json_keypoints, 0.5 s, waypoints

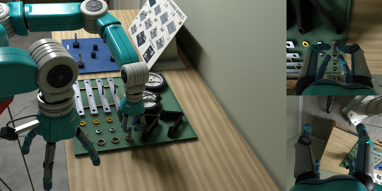R 460 -211 1174, -1 0 -100, -7 100 0, 126, tips 0 -73 123, 72 0 123, 0 72 123, -72 0 123. L 532 178 923, 0 1 -100, 95 -32 0, 30, tips 0 21 123, 22 0 123, 0 -22 123, -22 0 123. Base. Camera 666 -617 1677, -10 79 -61, 98 19 9
{"right": {"points": [461.1, -210.2, 1294.3, 465.5, -283.4, 1174.4, 455.3, -137.6, 1174.1], "thumb": [0.0, -72.6, 123.2], "index": [72.4, 0.0, 123.3], "middle": [0.0, 72.4, 123.3], "ring": [-72.4, 0.0, 123.3]}, "left": {"points": [531.7, 176.8, 1043.1, 555.1, 169.6, 923.0, 508.0, 185.6, 923.2], "thumb": [0.0, 21.3, 122.9], "index": [21.5, 0.0, 122.9], "middle": [0.0, -21.9, 122.9], "ring": [-21.6, 0.0, 123.3]}, "base": [0.0, 0.0, 0.000]}

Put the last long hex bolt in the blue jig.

{"right": {"points": [461.0, -210.2, 1294.4, 465.4, -283.4, 1174.5, 455.2, -137.6, 1174.2]}, "left": {"points": [532.1, 178.4, 1036.0, 551.5, 170.8, 915.9, 511.7, 184.4, 916.0], "thumb": [0.0, 17.3, 122.9], "index": [17.5, 0.0, 122.9], "middle": [0.0, -17.9, 122.9], "ring": [-16.6, 0.0, 123.3]}}
